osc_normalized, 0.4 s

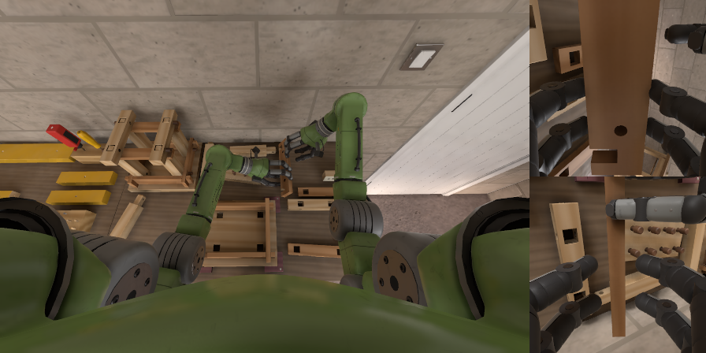R 504 -107 215, -1 51 -86, 0 86 51, 30, tips 19 -23 146, 18 23 146, -18 23 146, -18 -23 146. L 426 -75 172, 0 -86 -50, 1 -50 86, 43, tips 18 29 146, 18 -30 146, -18 -30 146, -18 30 146. Base. Head 0 63. Camera 95 0 824, 45 0 -89, 0 -100 0

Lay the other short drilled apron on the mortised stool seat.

[0.001, 0.118, -0.193, 0.007, 0.007, 0.000, 0.67, 0.000, 0.019, 0.000, 0.000, -0.017, -0.003, 0.000, -0.021, 0.000, 0.000, 0.026, -0.005, 0.000, 0.000, 0.000, 0.000, 0.000, 0.000, 0.55, 0.000, 0.000, 0.000, 0.000, 0.000, 0.000, 0.000, 0.000, 0.000, 0.000, 0.000, 0.000, 0.000, 0.000, 0.000, 0.000, 0.000]
